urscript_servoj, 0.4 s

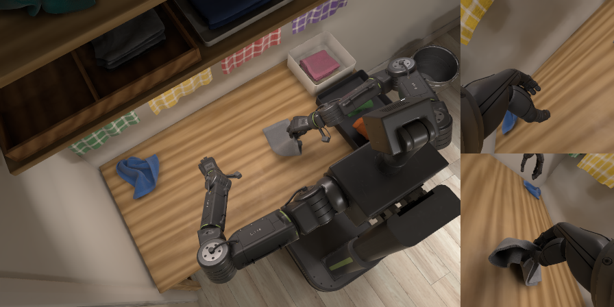R joints 61 34 -91 126 30 -59 48, 382 33 950, 6 7 -100, 61 79 9, 0, tips 15 38 102, 19 52 107, 3 49 106, -11 41 103, -23 42 92. L joints 25 95 -54 123 36 -30 58, 430 380 967, 11 -1 -99, -99 9 -11, 42, tips 12 -12 104, 18 -67 105, 3 -67 105, -10 -67 102, -23 -69 92. Torso joints 803. Base. Camera -59 452 2288, 36 -11 -93, -52 -85 -10
servoj([1.0636, 0.5880, -1.5896, 2.1968, 0.5228, -1.0366, 0.8435]) # right
rq_move(255) # right
set_thumb([0.015, 0.038, 0.102]) # right
set_index([0.019, 0.052, 0.107]) # right
set_middle([0.003, 0.049, 0.106]) # right
set_ring([-0.011, 0.041, 0.103]) # right
set_little([-0.023, 0.042, 0.092]) # right
servoj([0.4307, 1.6555, -0.9505, 2.1477, 0.6268, -0.5166, 1.0124]) # left
rq_move(121) # left
set_thumb([0.012, -0.012, 0.104]) # left
set_index([0.018, -0.067, 0.105]) # left
set_middle([0.003, -0.067, 0.105]) # left
set_ring([-0.010, -0.067, 0.102]) # left
set_little([-0.023, -0.069, 0.092]) # left
set_torso([0.803])
set_base([0.000, 0.000, 0.0000])

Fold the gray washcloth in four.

servoj([1.1800, 0.4579, -1.6276, 2.0549, 0.7855, -0.9193, 0.5842]) # right
set_thumb([0.017, 0.063, 0.088]) # right
set_index([0.017, 0.028, 0.096]) # right
set_middle([0.004, 0.037, 0.100]) # right
servoj([0.4311, 1.6566, -0.9506, 2.1490, 0.6250, -0.5171, 1.0137]) # left
set_index([0.018, -0.067, 0.106]) # left
set_ring([-0.010, -0.068, 0.102]) # left
set_little([-0.023, -0.069, 0.091]) # left
